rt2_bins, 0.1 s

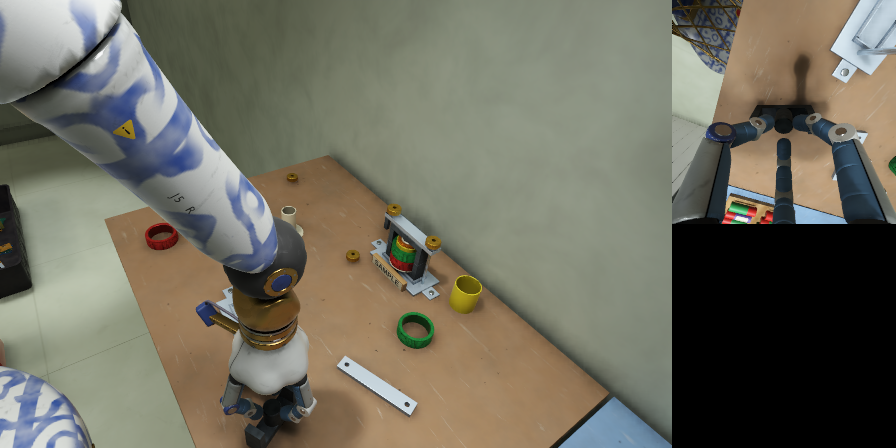R 431 56 904, -1 0 -100, 99 16 -1, 25, tips 0 -21 147, 17 10 147, -18 10 147. Base. Camera 376 -224 1430, 31 71 -64, 93 -36 6

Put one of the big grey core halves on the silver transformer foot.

0 129 128 125 128 128 128 209 128 128 128 128 128 128 128 128 128 128 128 128
